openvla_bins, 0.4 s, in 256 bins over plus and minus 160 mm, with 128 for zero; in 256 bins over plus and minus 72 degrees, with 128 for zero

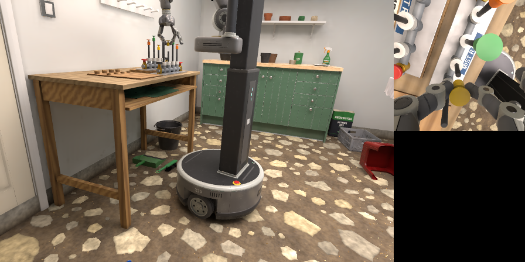R -203 -631 1657, 3 94 34, 100 -3 0, 15, tips 0 -21 175, 30 95 176, 0 17 178, -30 94 176. Base. Camera 999, 5 -95 -32

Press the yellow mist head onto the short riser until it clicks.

129 137 135 128 128 128 1 128 126 129 128 128 128 128 131 129 128 128 128 128 128 128
